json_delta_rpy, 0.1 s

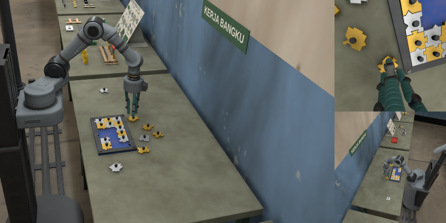R 504 41 45, -2 0 -100, -87 -50 2, 29. Base. Camera 218 -1612 1074, 24 82 -52, 97 -24 6

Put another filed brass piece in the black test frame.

{"arm": {"position": {"x": 1.1, "y": 0.6, "z": -1.0}, "rotation": {"roll": 0.0, "pitch": -0.1, "yaw": 0.2}}}
